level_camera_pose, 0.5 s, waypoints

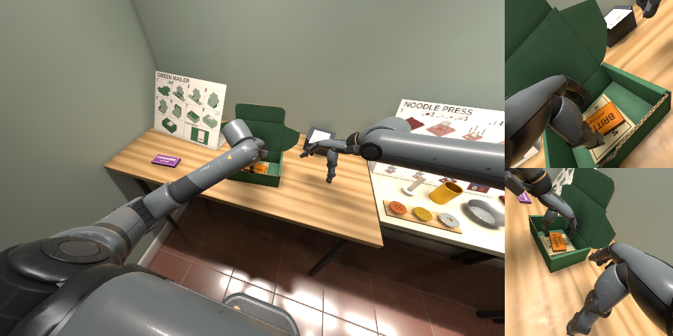R 219 421 401, -24 96 -10, -40 0 92, 96, tips 17 -19 119, 30 111 122, 6 113 121, -19 113 118. L 16 485 493, -1 100 1, -43 0 -90, 61, tips 17 -8 124, 27 -86 125, 6 -85 125, -16 -86 121. Head 18 47. Camera 1353, 0 73 68, 100 0 0
R555605350476596490460500592096t500500500i500500500m500500500r500500500 L504621373499600501457500410061t500500500i500500500m500500500r500500500 E500500

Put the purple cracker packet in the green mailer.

Ri500503498m500501500r500500501 L493612371500600500458500409085t500513500i501487500m500486500r499487500
